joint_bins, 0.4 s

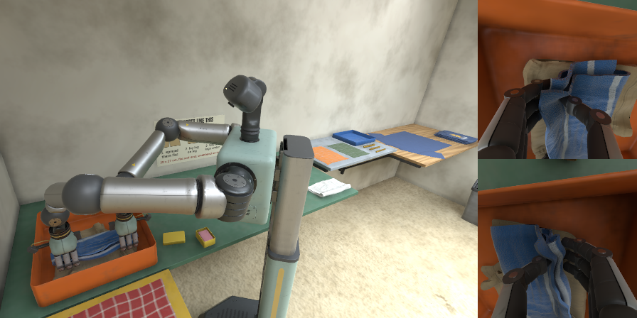R joints 100 -13 -120 77 -67 11 49, 510 85 53, 10 -11 -99, -65 74 -15, 14, tips 0 -14 144, 23 15 146, 0 17 147, -23 15 146. L joints 101 27 -128 73 -52 18 -89, 660 221 55, 10 -10 -99, 65 -75 14, 10, tips 0 12 143, 23 -12 146, 0 -15 147, -23 -13 146. Torso joints 726. Base. Camera -14 828 830, 11 -90 -42, -99 -15 7

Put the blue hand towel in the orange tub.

125 137 135 131 135 134 124 52 128 123 128 128 131 128 128 131 128 128 131 128 126 119 131 117 107 132 121 44 128 132 129 128 126 127 128 125 128 128 125 128 128 128 128 128
